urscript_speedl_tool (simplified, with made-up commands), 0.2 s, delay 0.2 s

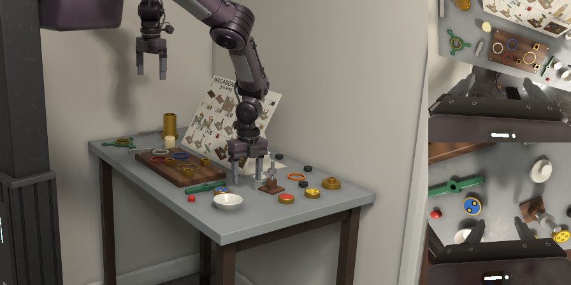R 108 574 1545, 0 100 0, 91 0 41, 66. L -207 312 1835, 0 100 0, 70 0 -72, 110. Base. Camera 630, 0 29 96, 100 -2 0

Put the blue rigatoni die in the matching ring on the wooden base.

right: speedl(in_tool([0.029, -0.056, -0.050, 0.00, 0.00, -0.22]), a=5)
right: rq_move(101)
left: speedl(in_tool([0.000, 0.000, 0.000, 0.00, 0.00, 0.00]), a=5)
left: rq_move(0)
set_base([0.000, 0.000, 0.00])
